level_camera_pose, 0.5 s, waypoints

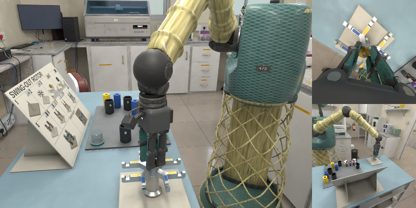R -7 348 508, 0 100 1, -46 -1 89, 25. Camera 475, 0 37 93, 100 -1 0
R498587377500600501454499589025

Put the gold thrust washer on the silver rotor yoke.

R498587377500600501454500589039
